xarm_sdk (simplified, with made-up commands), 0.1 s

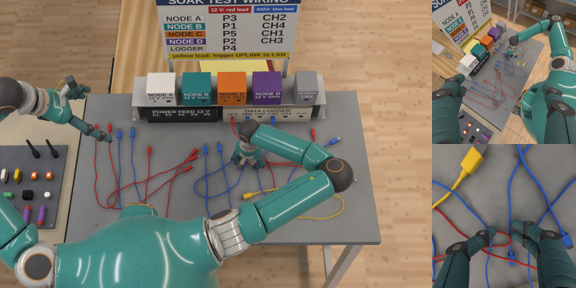R 362 -379 881, 4 -3 -100, 56 83 0, 24, tips 0 -21 146, 12 20 147, -12 20 147. L 295 29 1414, 19 -60 -78, -95 -30 0, 126, tips 0 75 145, 12 -74 147, -12 -74 147. Base. Camera -428 -143 2433, 50 -8 -86, -19 -98 -2
right.set_servo_cartesian([362.3, -378.8, 881.3, 180.0, 2.8, 146.2])
right.set_gripper_position(165)
right.move_thumb(0.0, -21.4, 145.8)
right.move_index(11.5, 20.3, 146.5)
right.move_middle(-11.5, 20.1, 147.1)
left.set_servo_cartesian([295.0, 28.6, 1414.2, -179.8, -39.1, -72.5])
left.set_gripper_position(850)
left.move_thumb(0.0, 75.1, 145.4)
left.move_index(11.5, -74.0, 146.6)
left.move_middle(-11.5, -74.0, 146.6)
base.move(0.0, 0.0, 0.0)

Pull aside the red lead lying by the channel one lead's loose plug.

right.set_servo_cartesian([362.3, -379.0, 876.5, 179.9, 2.9, 146.1])
right.set_gripper_position(164)
right.move_thumb(0.0, -21.3, 145.8)
right.move_index(11.5, 20.2, 146.6)
right.move_middle(-11.5, 20.3, 147.3)
left.set_servo_cartesian([294.7, 28.6, 1414.3, -179.8, -39.1, -72.5])
